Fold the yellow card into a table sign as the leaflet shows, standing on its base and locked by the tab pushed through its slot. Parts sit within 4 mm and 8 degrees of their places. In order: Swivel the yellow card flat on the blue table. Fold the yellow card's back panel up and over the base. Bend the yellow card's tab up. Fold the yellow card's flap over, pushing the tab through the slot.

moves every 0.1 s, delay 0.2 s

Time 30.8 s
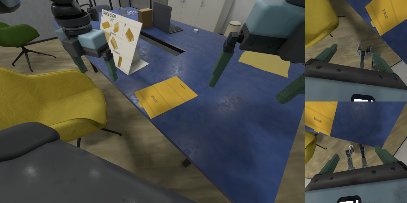C551 R549544287501600500593500464110e609504242 L460562322500600500593500464110e391497287

hold
B499503501
B497509505
B494517510
B491524514
B489529516
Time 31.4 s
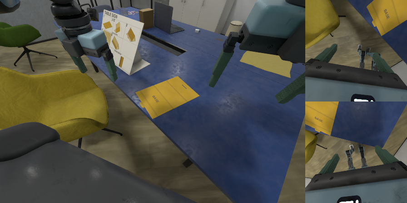C551 R548544287500600500593500464110e608504242 L459562322499600500593501464110e391497287

B489529516
B490526514
B493520511
B496512507
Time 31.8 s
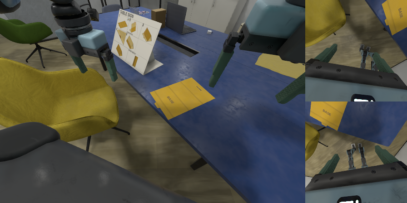C551 R549544287501600500593499464110e609504241 L460562322500600500593500464110e392497287

hold
hold
hold
hold
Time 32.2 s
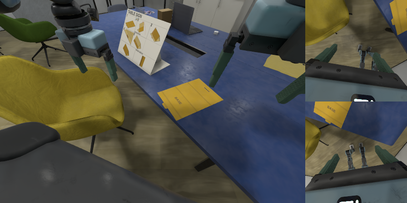C551 R549544287501600500593499464110e609504242 L460562322500600500593500464110e391497287

hold
hold
hold
R495508509500502500460 L503503502506500492460
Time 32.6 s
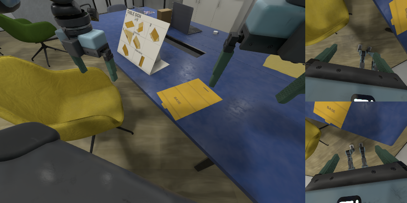C551 R549544287501600500593499464110e609504242 L460562322500600500593500464110e391497287

R489517518500504500460 L505507503512500483460
R483526526500507500460 L505511505515499475460
R480530531500508500460 L508513506516499469460
R481531531500508500472 L510514506515498467464
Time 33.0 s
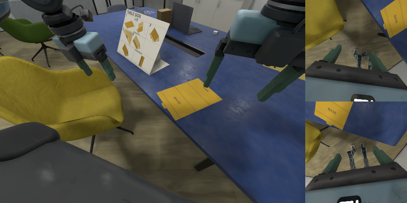C551 R544551293501600500591500458082e605507247 L461564324522597514592485463072e379507283

R483530529500508500500e479511521 L511515506512498468500
R483530528501509500500e479511519 L511518506509498468500
R482531529501509500500e477514520 L511522507506497466500
R482534530501510500500e476517520 L512526509503496464500e497589466
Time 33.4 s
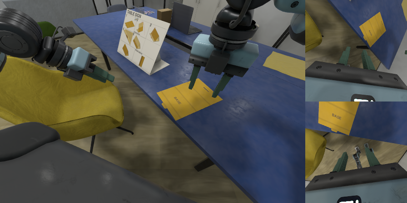C551 R537564306501600500585499447054e595512257 L466571326563571531576450460036e363543273

R482536530500511500500e475519519 L514532510500496462500e508583467
R483536528500511501500e474520518 L516536510497495464500e518578470
R485535526501511501500 L515540511493493469500e529577471
R486536525501512500500 L516543511490492473500e539573472
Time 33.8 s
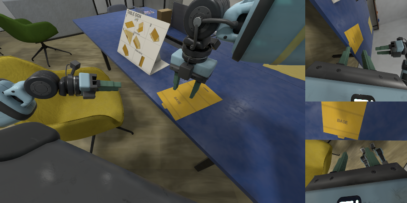C551 R529579319500600499575499434054e584521266 L472585331589528536541416464036e366579259

R486539523501514500500 L516548510488490477500e545565471
R486541521501516500500 L515550510487488481500e549557469
R490540517500516500500 L514547509487488485500e547544472
R493536513500515501500 L512542507488488488500
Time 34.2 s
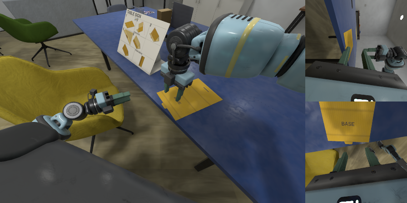C551 R523596329500600500560500420054e573531272 L478605336588503547512402483036e385608247

R496529508501513501500 L509533506490490492500
R498520503501509500500 L506523503493492496500
R499510500 L502511502
R500503500500501500500 L500503500499499500500
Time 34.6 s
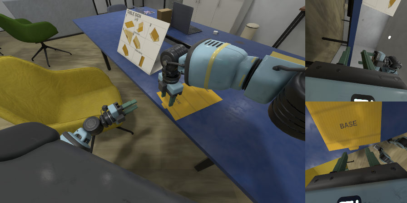C551 R520609333500600500544500410054e567539274 L482619338580500560500400499036e398618239

hold
hold
R493507500
R487514500
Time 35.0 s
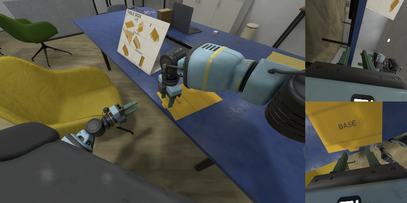C551 R521610333500600500543500410054e567540274 L482620338579500561500400500036e398618239

R489518500
R495517500
R498514500 L500500500
R499511500
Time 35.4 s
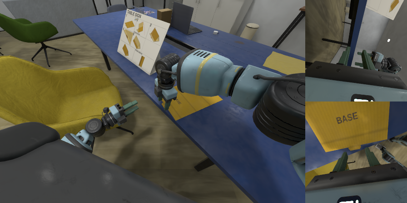C551 R517617333500600500543500410054e563544274 L482620338579500561500400500036e398618239

R500507500
R502504501
R504503502
R506503503
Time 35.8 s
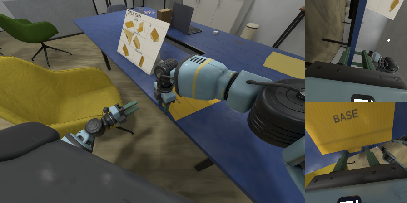C551 R516620333500600500543500410054e562546274 L482620339579500561500400500036e398618239

R506503503501500500497
R505503503501500500497
hold
hold
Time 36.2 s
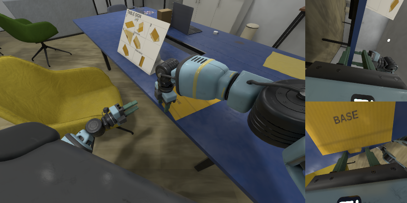C551 R517620334499600499542500409054e563546274 L482620339579500561500400500036e399618239

hold
R503503503501500500497
hold
R503503502501499500497
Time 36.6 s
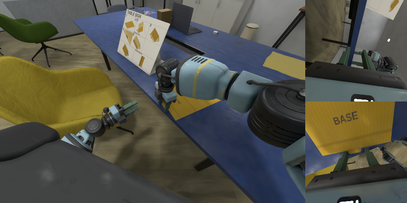C551 R517620334499600499542499409049e563546275 L482620339579500561500400500036e398618239

hold
R502503503501500499497
hold
R502503502501500500497
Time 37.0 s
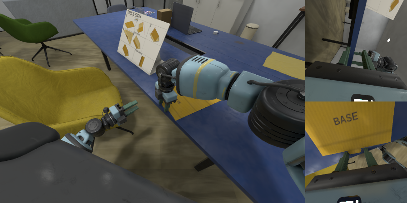C551 R517620334500600499543499410043e563546275 L482620339579500561500400500036e398618239

hold
R502503502501500500497
hold
R501503501500500500497
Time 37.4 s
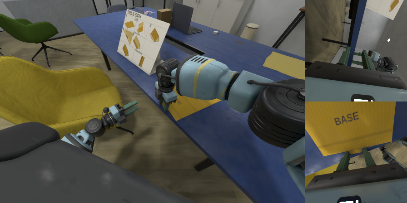C551 R518620334500600500543500410040e563546274 L482620339579500561500400500036e398618239

hold
R501503501501500500497
R501503501501500500497
R501503501500500500497
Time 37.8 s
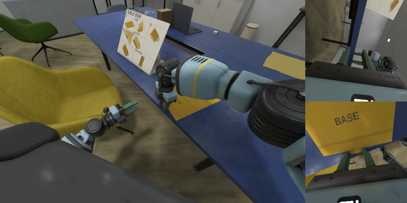C551 R518620334500600500542500409039e563546274 L482620339579500561500400500036e398618239

R500503501500500501497
R500503501501499501497
R500503500501500500497
R501503500500500500500
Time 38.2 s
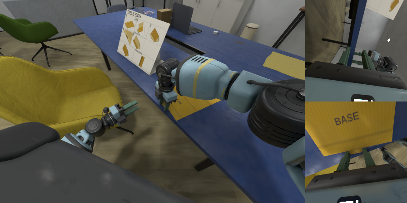C551 R518620334500600500543500410039e563546274 L482620339579500561500400500036e398618239

R500503500500500501497
R500503500500500501497
hold
R502503499501497500500
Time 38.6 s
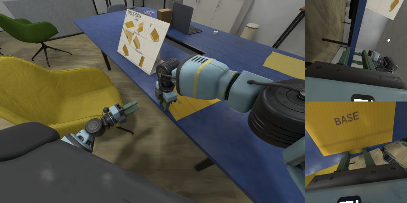C551 R518620334500600500543500410039e563546274 L482620339579500561500400500036e398618239

R505502497501492500497 L500500501
R509501493500486500497
R513501490500481500497 L500499501
R515501489500477500497 L499499501
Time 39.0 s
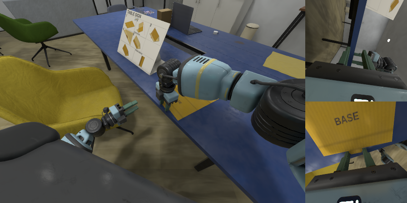C551 R520620332500600500553500415039e566545274 L482620339579500561500400500036e398618239

R515501488500476500500
R514501488500476500500
R514501488500476500500 L500500501
R515501488500476500500
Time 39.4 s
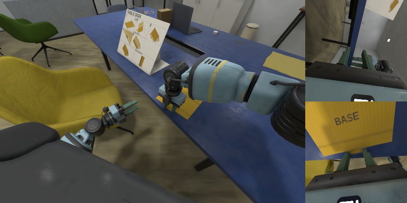C551 R526620327500600500579500439039e575544272 L482620339579500561500400500036e398618240

R515501488500477500500 L499499501
R514501488500477500497e518496494
R514501488500476500500e517495494
R515501488500476500497e518497493
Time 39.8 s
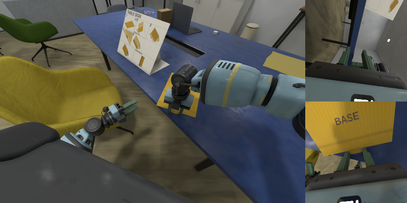C551 R532620322500600500595500470039e584543270 L482619339579500561500400500036e398617240

R515501488500477500497e516499494 L500499501
R514501489500477500500e516499493
R513501489500476500500e515499493 L499500501
R514501488500476500500e516499492
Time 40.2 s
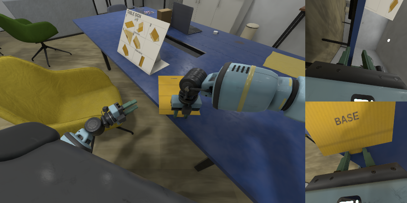C551 R538620317500600500600500506039e591541267 L482619339579500561500400500036e397617240

R515501488500477500500e517500491 L500500501
R514501489499477500500e514498492
R513501489499478500500 L500499501
R511501491500481500500 L499499501
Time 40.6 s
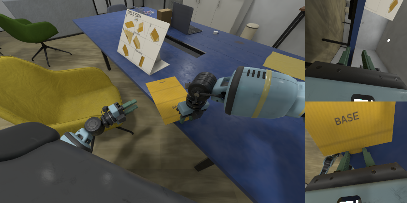C551 R544620312500600500591500541039e598541263 L481619340579500561500400500036e398617240

R509501493500486500500
R505501495500491500500
hold
R501501500
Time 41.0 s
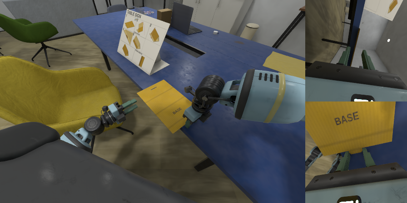C551 R548620309500600500580500561039e602540260 L481619340579500561500400500036e397617241

hold
hold
R500501500500500500513
hold
hold
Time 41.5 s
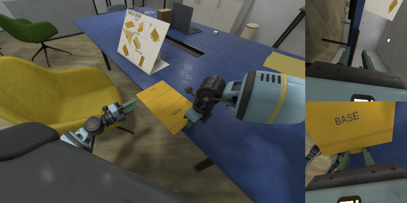C551 R548620308500600500579500561047e603540260 L481619340579500561500400500036e397617241

hold
R501498501
R503493502
R502491503500504502500 L502500502
